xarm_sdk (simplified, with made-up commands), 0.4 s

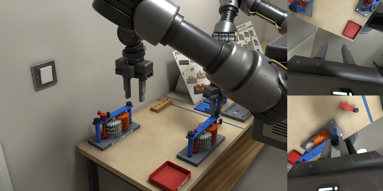R 367 -104 928, 0 0 -100, -39 -92 0, 22. L 487 253 1098, 0 0 -100, -98 -18 0, 41. Base. Camera -69 867 1487, 58 -69 -42, -77 -64 -2
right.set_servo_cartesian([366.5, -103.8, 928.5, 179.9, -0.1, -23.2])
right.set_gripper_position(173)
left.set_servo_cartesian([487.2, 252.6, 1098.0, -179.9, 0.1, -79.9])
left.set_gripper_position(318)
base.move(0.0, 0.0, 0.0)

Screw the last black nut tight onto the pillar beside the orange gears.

right.set_servo_cartesian([365.7, -104.2, 928.3, 179.9, -0.1, -77.7])
right.set_gripper_position(0)
left.set_servo_cartesian([487.0, 252.4, 1098.2, -179.9, 0.1, -79.9])
left.set_gripper_position(323)
